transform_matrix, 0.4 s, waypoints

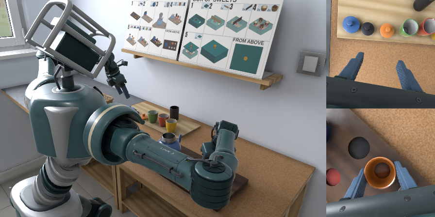R 385 -349 51, 25 34 -90, 80 -59 0, 55. L 429 226 175, 37 -8 -93, -18 -98 1, 68. Base. Camera -341 -761 631, 67 62 -40, 68 -73 1
right matrix: 0.537 0.805 0.254 0.385 0.727 -0.594 0.345 -0.349 0.428 0.000 -0.904 0.051; gripper: 0.055
left matrix: 0.912 -0.178 0.369 0.429 -0.161 -0.984 -0.077 0.226 0.377 0.011 -0.926 0.175; gripper: 0.068
base: 0.000 0.000 0.000

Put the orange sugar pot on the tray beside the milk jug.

right gripper: 0.073
